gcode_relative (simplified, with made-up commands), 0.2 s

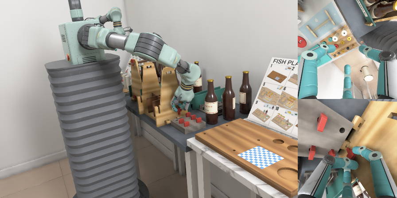R 384 -379 70, 0 44 -90, -1 90 44, 25, tips 0 17 120, 20 11 148, -19 10 148. L 346 318 349, 0 -3 -100, 0 -100 3, 63, tips 0 39 147, 34 -20 147, -34 -20 147. Base. Camera -226 -1399 538, 38 87 -31, 90 -43 -11

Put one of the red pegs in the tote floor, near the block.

T1 G91 G1 X-0.1 Y0.8 Z-8.3 A2.1 B0.0 C-0.5 S10.1
T2 G91 G1 X0.0 Y0.0 Z0.0 A0.0 B0.0 C0.0 S62.4
